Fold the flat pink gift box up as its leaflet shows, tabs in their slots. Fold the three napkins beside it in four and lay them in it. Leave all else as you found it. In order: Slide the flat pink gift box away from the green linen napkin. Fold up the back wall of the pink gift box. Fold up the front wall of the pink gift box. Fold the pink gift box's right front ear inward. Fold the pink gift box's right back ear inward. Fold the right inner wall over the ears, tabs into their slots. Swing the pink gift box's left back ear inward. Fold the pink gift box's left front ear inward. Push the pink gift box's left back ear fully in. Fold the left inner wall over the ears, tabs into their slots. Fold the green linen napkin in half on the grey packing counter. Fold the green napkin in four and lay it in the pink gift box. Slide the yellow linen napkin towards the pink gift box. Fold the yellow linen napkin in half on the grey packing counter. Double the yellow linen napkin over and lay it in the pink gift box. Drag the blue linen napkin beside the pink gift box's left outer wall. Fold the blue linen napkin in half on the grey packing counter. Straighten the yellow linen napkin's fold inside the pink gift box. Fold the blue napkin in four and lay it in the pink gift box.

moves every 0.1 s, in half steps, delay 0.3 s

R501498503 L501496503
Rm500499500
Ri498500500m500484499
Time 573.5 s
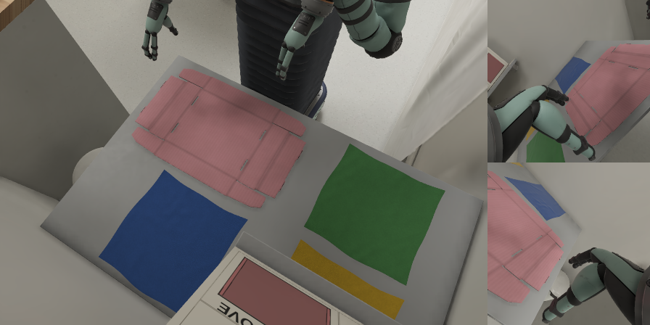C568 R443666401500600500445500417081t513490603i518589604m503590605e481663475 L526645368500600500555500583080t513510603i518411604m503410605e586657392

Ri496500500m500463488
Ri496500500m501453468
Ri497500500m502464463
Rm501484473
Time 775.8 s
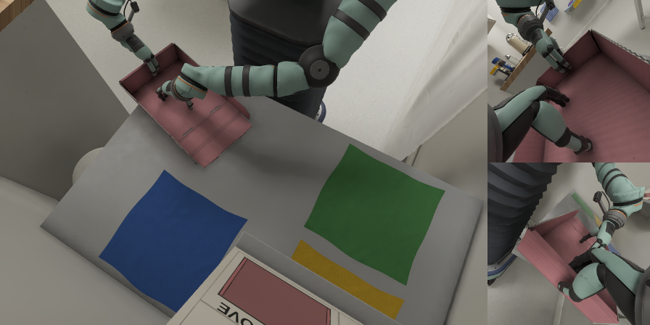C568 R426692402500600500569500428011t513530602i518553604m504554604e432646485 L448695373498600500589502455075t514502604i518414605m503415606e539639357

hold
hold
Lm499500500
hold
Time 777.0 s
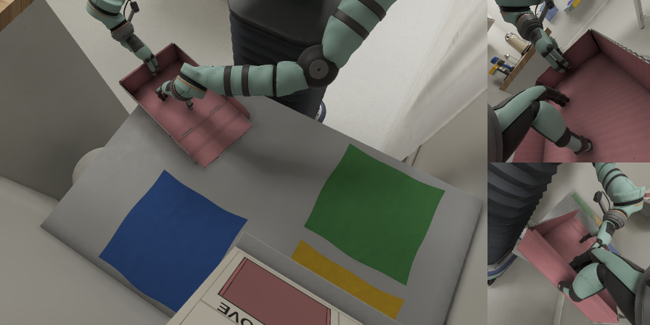C568 R426692402500600500569500428010t513530602i518553604m504553604e432646485 L448696373499600500589501455075t514502604i518414605m503415605e539638357

hold
Ri502482492m500490496
Rt505528484 Lt500499500
hold
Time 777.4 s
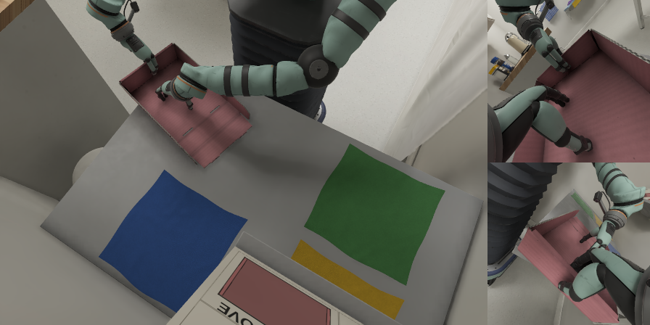C568 R426692402500600500569500428005t512532602i515549603m505550603e432646485 L448696373499600500589501455075t514502604i518414605m503415605e539639357

Lm500499501
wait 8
Lm500498501
hold
hold
Lt499499500
hold
hold
hold
hold
Rt504529484i502483493m499491497
hold
hold
Ri496486494
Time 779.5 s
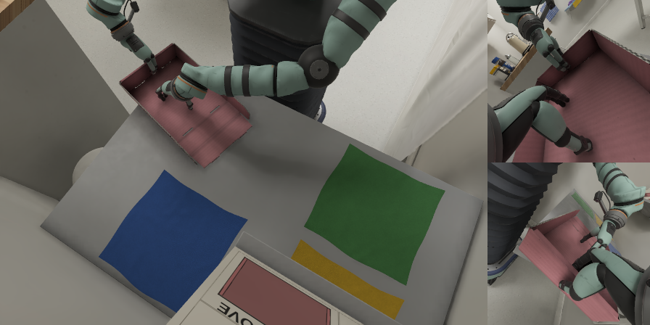C568 R425692403500600500569500428003t512533602i516548604m504549604e432646485 L448695373498600500589502455075t514502604i518414605m504415605e539639357

Lm499498501
hold
Rt503529483i497485493m501492496
hold
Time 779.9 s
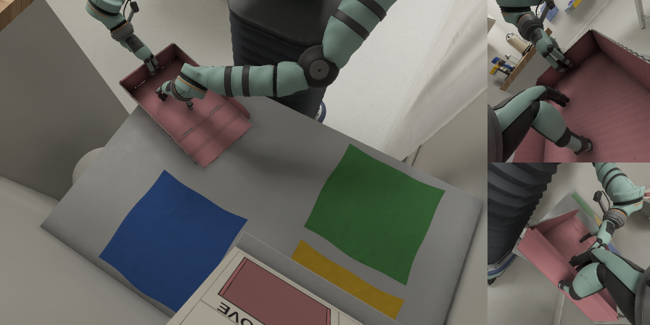C568 R425692402500600500569500428003t513533602i520548604m503549604e432646485 L448695373498600500589502455075t514502604i518414605m504415605e539639357

Ri498483492
hold
hold
Ri495485493
hold
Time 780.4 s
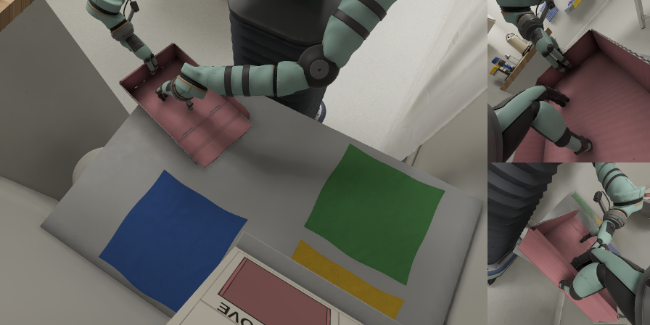C568 R425692402500600500569500428003t513533602i522548604m503549604e432646485 L448695373498600500589502455075t514503604i518414605m503415605e539639357

hold
hold
Lm500497500
hold
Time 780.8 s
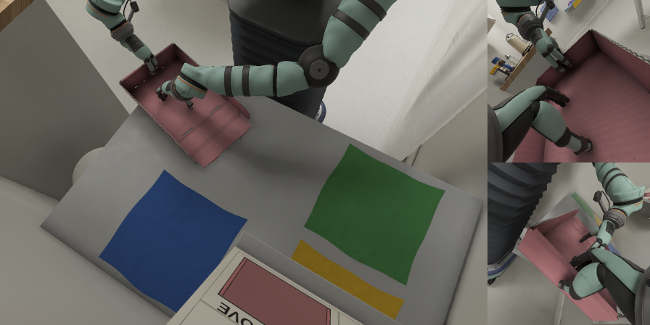C568 R425692402500600500569500428003t513533602i519548604m503549604e432646485 L448695373498600500589502455075t514502604i518414605m503415605e539639357

hold
Rt504529483i497484492 Lm500497501
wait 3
Rt506529483i502483492
hold
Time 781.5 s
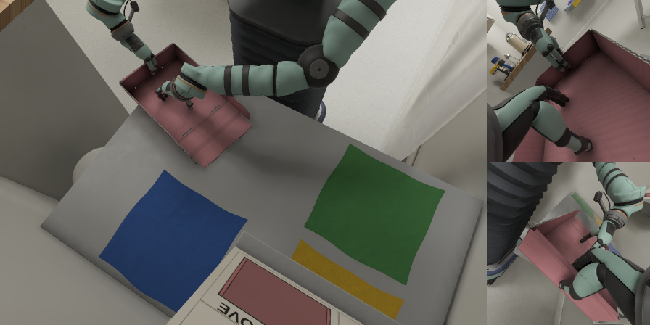C568 R426692403500600500569500428003t512533602i514548604m503549604e432646485 L448695373498600500589501455075t514502604i518414605m503414605e539639357

hold
Ri494485493
hold
hold
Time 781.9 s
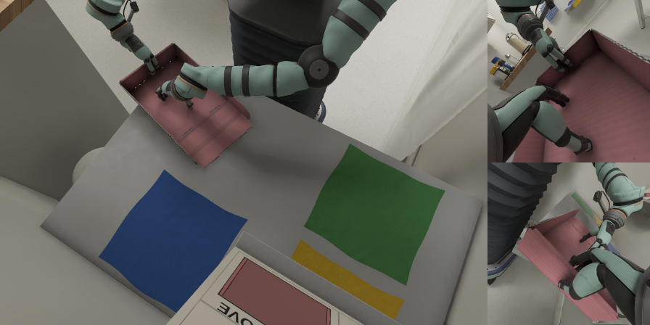C568 R425692402500600500569500428003t515532603i524547604m503548604e432646484 L448695373498600500589501455075t514502604i518414605m504415605e539639357

Lm499497501
Ri501483492m501491495
hold
hold
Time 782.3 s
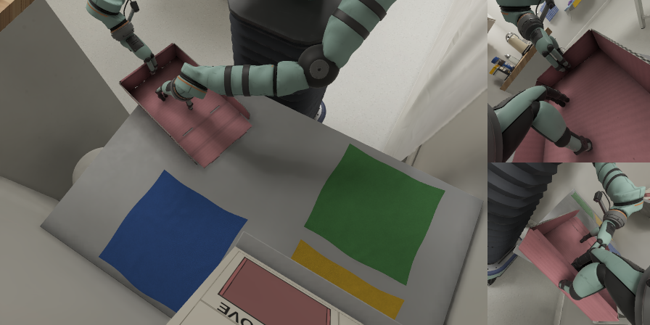C568 R425692403500600500569500428003t513533602i516549604m503549604e432646485 L448695373498600500589501455075t514502604i518414605m503415605e539639357

hold
hold
hold
hold
hold
hold
hold
hold
Lm500497501
hold
Rt504529483i503482492m500491496
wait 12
Rt503529483i503481491m501492496
hold
hold
Ri500484492
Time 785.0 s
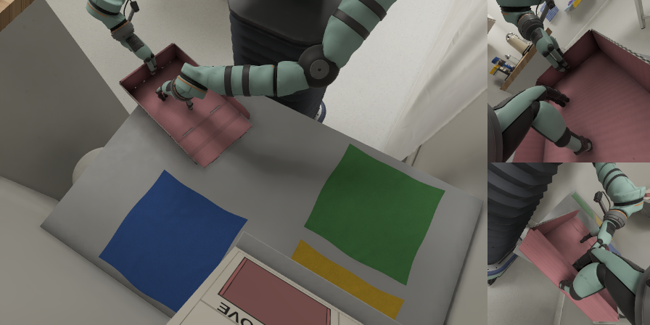C568 R426692403500600500569500428003t512533602i514548604m503549604e432646485 L448695373498600500589502455075t514502604i518414605m503415605e539639357

Lm500497501
hold
Ri502482491
hold
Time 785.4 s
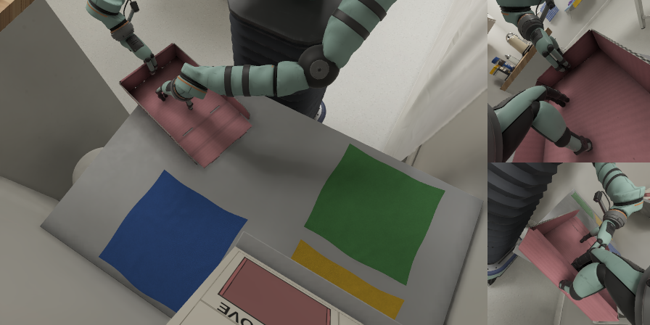C568 R425692403500600500569500428003t512533602i514548604m503549604e432646485 L448695373498600500589502455075t514502604i518414605m503415605e539639357

Ri501483492
Ri497487494
hold
Ri499485493
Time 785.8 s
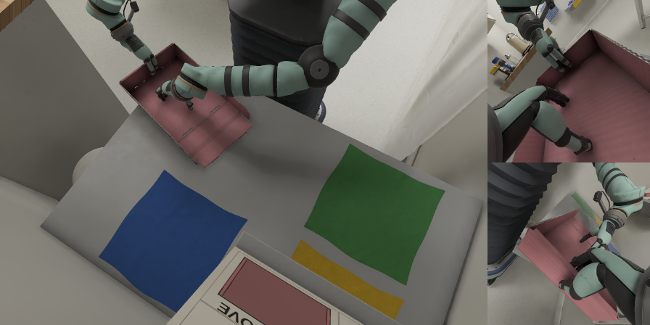C568 R425692402500600500569500428003t513533602i520548604m503549604e432646485 L448695373498600500589502455075t514502604i518414605m504415605e539639357

Ri500483492
hold
Ri499485493
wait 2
Ri496487494 Lm500497500
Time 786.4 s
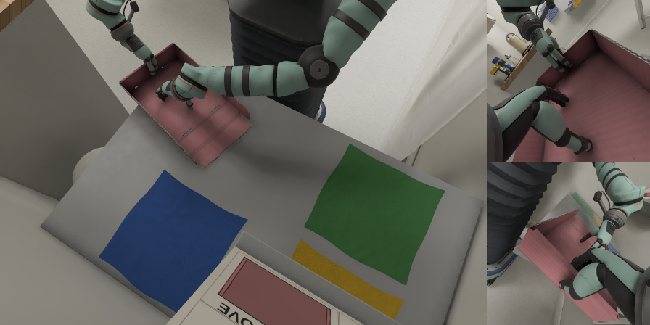C568 R425692402500600500569500428003t512533602i519549604m503549604e432646485 L448695373498600500589502455075t514502604i518414605m504415605e539639357

hold
hold
Rt503529483i499484493
hold
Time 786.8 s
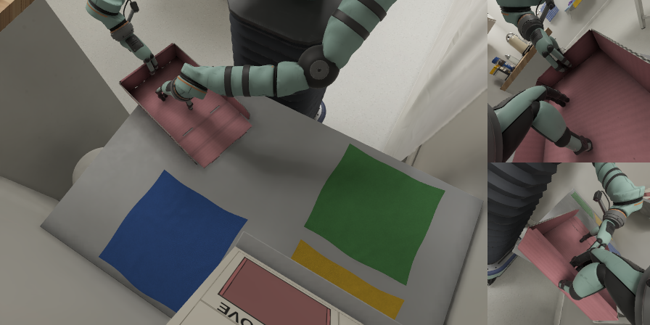C568 R425692402500600500569500427003t513533602i518549604m503549604e432646485 L448695373498600500589501455075t514502604i518414605m504415605e539639357

hold
Rt502526485i497488495m501492497 L505502498
Rt501523488i496491496m501494497 L505492498t498496502i500505500m499502501
Rt500521490i497492497m501495498 L505480498t499498502m499504501
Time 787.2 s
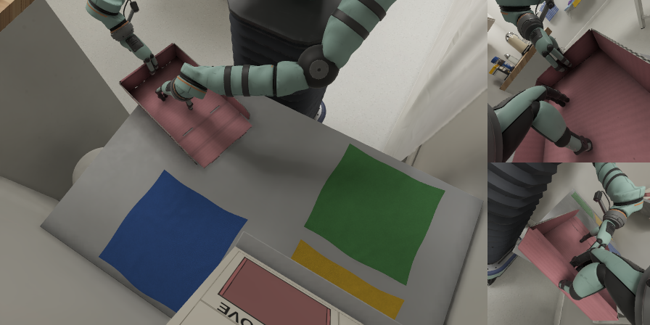C568 R425692402500600500569500427003t513533602i521548604m503549604e432646485 L448696373499600500589501455075t514502604i518414605m504415605e539639357

Rt500518492 L505470498t499498501i500503500m500502500
Rt500516493 L507468499i500503500m500504500
R504498500t500515493i499491497 L510466498t500499499i500506500m500504499
R508496493500498500500i499492497m500494498 L512464495t500499499m500504500
